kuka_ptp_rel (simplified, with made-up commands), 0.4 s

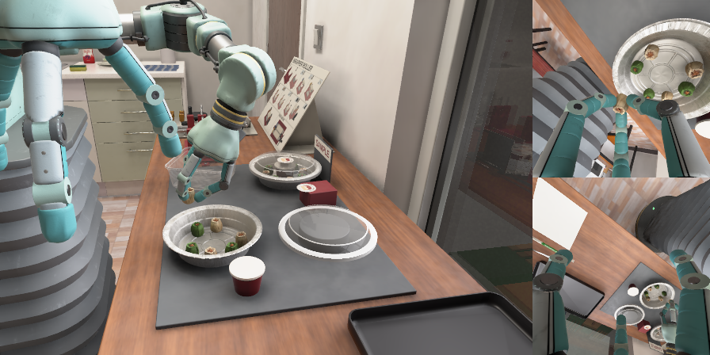R joints 124 78 -85 133 -116 146 93, 269 -362 313, 0 0 -100, 0 100 0, 142, tips 0 -82 147, 71 41 147, -71 41 147. L joints 95 4 -105 87 -93 105 32, 377 -27 118, -44 10 -89, 87 -19 -45, 18, tips 0 17 146, 14 -8 146, -15 -8 146. Torso joints 400. Base. Camera 331 -656 425, 27 87 -41, 96 -29 2

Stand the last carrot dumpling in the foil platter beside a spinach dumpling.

R: PTP_REL {A1 0.02, A2 -0.01, A3 0.03, A4 0.04, A5 0.03, A6 0.01, A7 0.05}
L: PTP_REL {A1 -2.21, A2 -1.50, A3 -1.16, A4 -1.74, A5 -0.92, A6 -1.52, A7 -1.10}
L: GRIP(3.0)
